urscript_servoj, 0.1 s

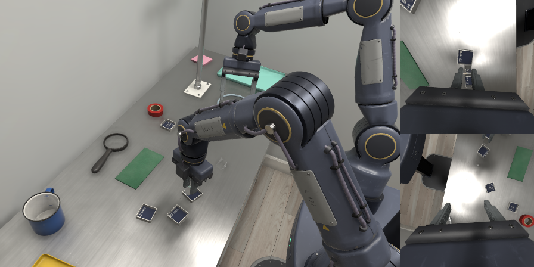R joints -1 25 -11 86 4 75 62, 467 -244 205, -11 34 -93, 95 31 0, 80. L joints -31 49 -13 92 -12 47 98, 481 40 66, 0 0 -100, -93 37 0, 19. Torso joints 499. Camera 275 555 780, 26 -69 -68, -91 -42 8
servoj([-0.0157, 0.4390, -0.1996, 1.5058, 0.0708, 1.3156, 1.0823]) # right
rq_move(70) # right
servoj([-0.5350, 0.8588, -0.2328, 1.6128, -0.2066, 0.8221, 1.7088]) # left
rq_move(210) # left
set_torso([0.499])

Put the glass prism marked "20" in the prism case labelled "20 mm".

servoj([-0.0158, 0.4395, -0.1997, 1.5050, 0.0707, 1.3158, 1.0825]) # right
servoj([-0.4796, 0.8147, -0.2731, 1.6572, -0.1962, 0.7978, 1.7100]) # left
rq_move(216) # left
